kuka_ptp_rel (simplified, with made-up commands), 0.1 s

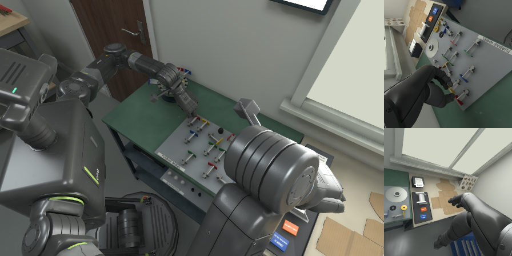R joints 120 45 -71 78 -98 102 -148, 501 -286 541, 0 0 -100, 100 0 0, 96, tips 15 -12 123, 21 106 124, 4 106 125, -13 107 122, -28 104 102. L joints 64 66 -62 122 70 -75 -9, 411 271 168, 8 37 -93, -55 79 27, 15, tips 15 -32 125, 23 -62 125, 6 -62 125, -10 -40 66, -22 -39 59. Torso joints 342. Base. Camera 299 -385 943, 12 58 -80, 98 -22 -1

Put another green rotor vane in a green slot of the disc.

L: PTP_REL {A1 -0.43, A2 -4.31, A3 -1.38, A4 1.10, A5 -3.57, A6 -1.85, A7 4.59}
L: GRIP(14.2)
